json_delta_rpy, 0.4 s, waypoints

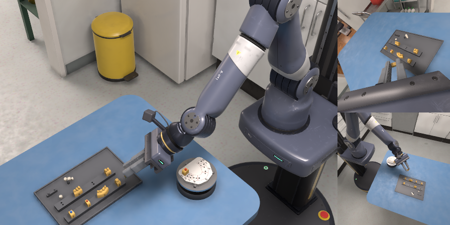R 608 -74 124, 70 -38 -61, -60 -77 -21, 15. Base. Camera 985 540 1061, -45 -54 -72, -77 64 0

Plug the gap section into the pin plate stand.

{"arm": {"position": {"x": -95.4, "y": 56.5, "z": -0.2}, "rotation": {"roll": -1.2, "pitch": 6.3, "yaw": -24.5}, "grip": 0.09}, "base": {"forward": 0.2, "left": -0.1, "turn_left": 0.0}}
